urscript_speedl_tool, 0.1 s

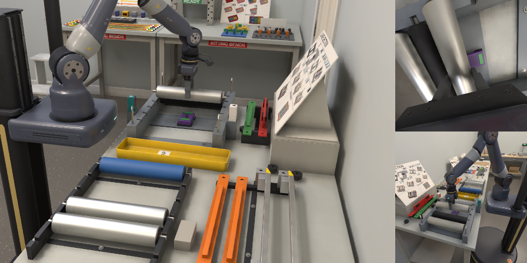R -18 550 1570, 0 100 0, -17 0 -99, 49. Base. Camera 666, 1 42 91, 100 -3 0

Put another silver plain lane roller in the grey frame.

speedl(in_tool([-0.001, 0.000, 0.012, 0.00, 0.00, 0.00]), a=5)
rq_move(163)
set_base([0.000, 0.000, 0.00])
